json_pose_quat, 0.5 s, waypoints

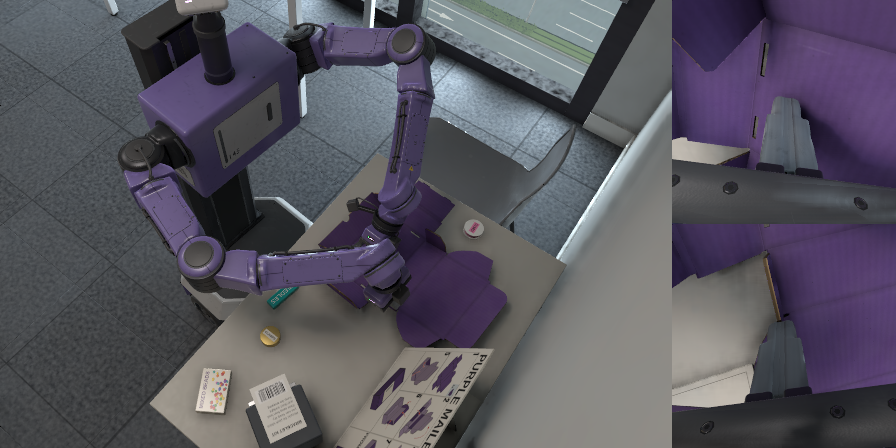R 633 -65 71, 14 18 -97, -4 98 17, 0. L 515 -22 16, 2 -51 -86, -2 86 -52, 0. Base. Camera 868 -528 1230, -34 39 -86, 74 67 1
{"right": {"position": [0.633, -0.065, 0.071], "rotation": [0.070, -0.012, 0.994, 0.088], "gripper": 0.000}, "left": {"position": [0.515, -0.022, 0.016], "rotation": [0.006, -0.012, 0.964, -0.267], "gripper": 0.000}, "base": [0.000, 0.000, 0.000]}

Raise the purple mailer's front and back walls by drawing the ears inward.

{"right": {"position": [0.571, -0.063, 0.076], "rotation": [0.164, -0.021, 0.982, 0.089]}, "left": {"position": [0.515, -0.022, 0.007], "rotation": [0.003, -0.012, 0.965, -0.263]}}
